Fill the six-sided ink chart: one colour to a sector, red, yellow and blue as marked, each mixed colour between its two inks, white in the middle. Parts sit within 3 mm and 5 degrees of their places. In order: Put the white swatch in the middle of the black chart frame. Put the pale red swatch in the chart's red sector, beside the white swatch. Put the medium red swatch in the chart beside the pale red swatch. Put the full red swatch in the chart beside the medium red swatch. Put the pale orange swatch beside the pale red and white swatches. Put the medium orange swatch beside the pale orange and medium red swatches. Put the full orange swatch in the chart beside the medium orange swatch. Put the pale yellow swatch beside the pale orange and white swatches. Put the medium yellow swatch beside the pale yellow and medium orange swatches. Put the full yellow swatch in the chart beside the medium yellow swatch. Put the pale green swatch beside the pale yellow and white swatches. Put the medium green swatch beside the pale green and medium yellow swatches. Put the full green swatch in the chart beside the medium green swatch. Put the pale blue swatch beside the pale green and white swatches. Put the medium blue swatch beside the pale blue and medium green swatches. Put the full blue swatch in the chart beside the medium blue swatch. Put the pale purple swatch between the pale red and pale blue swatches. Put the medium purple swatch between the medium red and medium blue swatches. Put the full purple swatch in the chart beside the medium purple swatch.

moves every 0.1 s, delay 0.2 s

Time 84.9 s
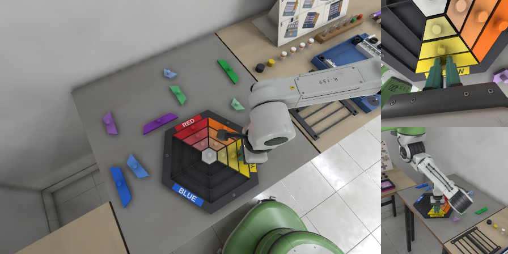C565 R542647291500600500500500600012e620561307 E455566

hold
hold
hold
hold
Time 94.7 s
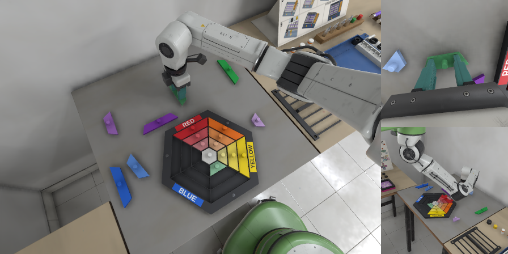C565 R489649352500600500552500415038e566585320 E455566

hold
hold
hold
hold
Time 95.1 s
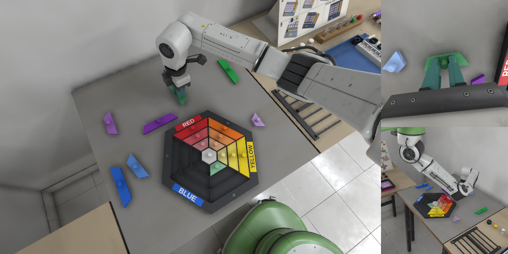C565 R489649352500600500552500415016e566586320 E455566

hold
R500489500
R500479499
R503472494500497500500
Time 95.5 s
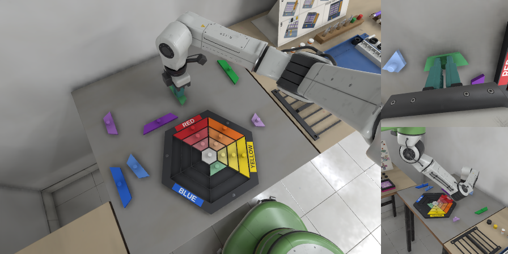C565 R489649352500600500552500415012e566586320 E455566

R507472486500492500500
R513478473500484500500
R518486461500478500500
R522494451499473500500
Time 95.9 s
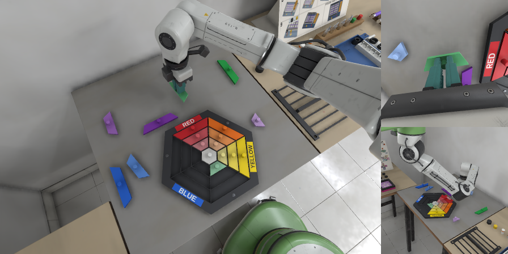C565 R491637348500600501559501419012e569583322 E455566

R524498447499470500500
R525500445499468499500
R525500444499468499500
R525500444499468499500
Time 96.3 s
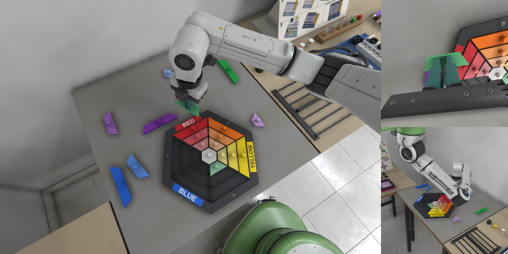C565 R501635328499600501586501449012e581584317 E455566

R526500445499469500500e524493493
R526500445499469500500e521492495
R525500445500468500500e516489499
R525501446500468500500e511487503
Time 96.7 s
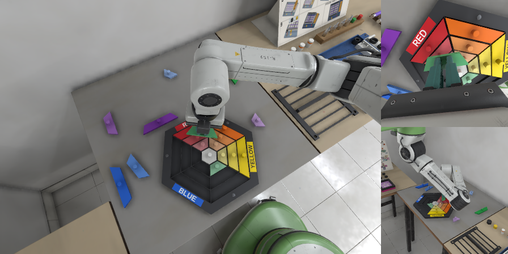C565 R511635304500600500600500492012e593581314 E455566

R524503448499470500500e506489505
R520509455499475499500e501494505
R515513466499480499500e497498503
R509514479499488500500e498500501
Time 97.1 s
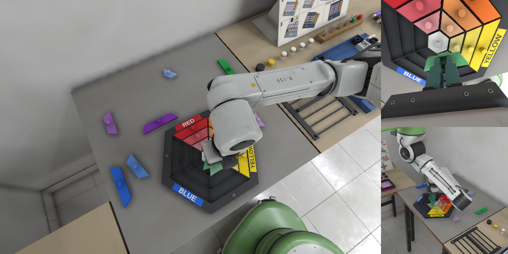C565 R522636280500600500592500539012e598576315 E455566

R505511491500495500500
R502506498
hold
hold
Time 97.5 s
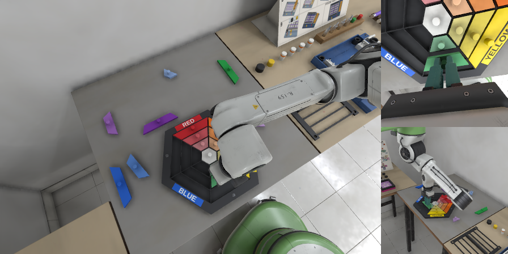C565 R525641275500600500587500550012e597576316 E455566

hold
R500506499
R500512499500499500500
R500512499
R500509500
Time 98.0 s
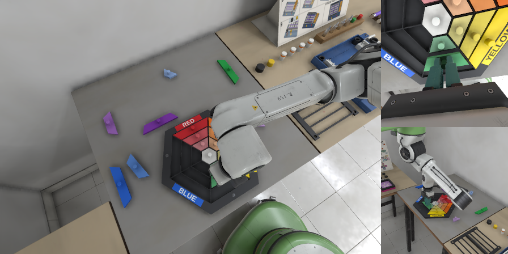C565 R525642275500600500587500549012e597576315 E455566

R499506500
R500503500500500500513
R500501499
hold
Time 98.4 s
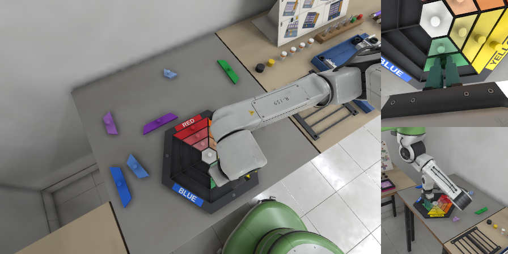C565 R525646275500600500586500550012e597577315 E455566

R500500500
hold
hold
hold
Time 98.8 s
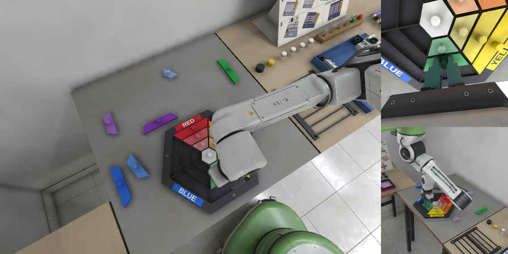C565 R525647274500600500586500550021e597577315 E455566

hold
R500493500
R500486501500501500500
R501482507500504500500
R502482516500507500513
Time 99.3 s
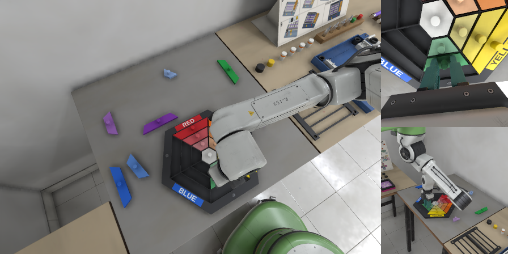C565 R525646275500600500586500550025e597577315 E455566

R505486532500514500500e522486495
R507491547500520500500e529484490
R508495558500525500500e529486488
R508498562500527500500e523490488
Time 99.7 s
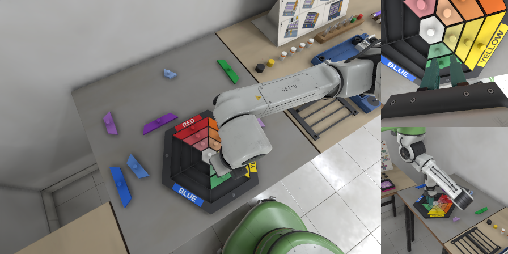C565 R526639282500600500592500540025e602573315 E455566

R509500564500528500500
R509501565500529500500
R509500565501529500500
R509500565501528500500
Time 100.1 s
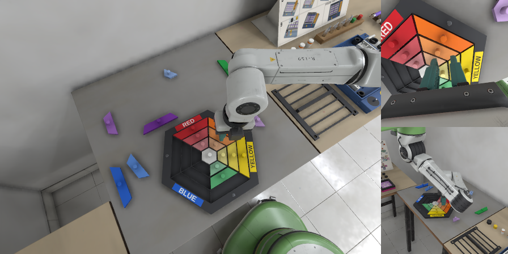C565 R529638307500600499600500503029e611568310 E455566

R509500565501528500500
R509500565500528500500
R509500564501528500500e487504509
R509500564501528500500e483504512
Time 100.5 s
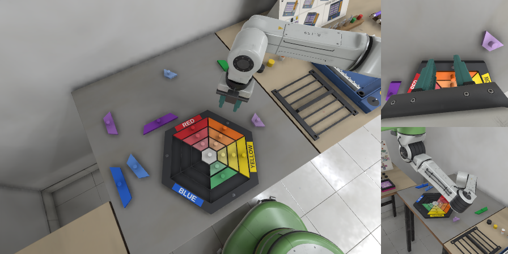C565 R533638335500600499592500461038e611568311 E455566

R508501563501528500500
R508502562501527500500
R507506552501523500500
R505508540501517500500
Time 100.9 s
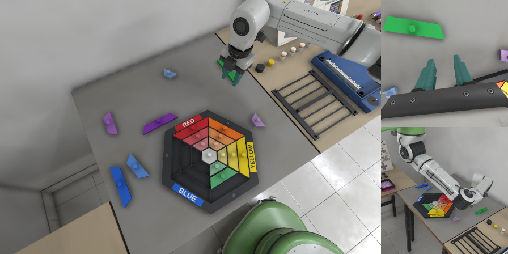C565 R537638362500600499569500427038e605569316 E455566

R502509523501510499500
R501507510501504499500
R500504503
hold
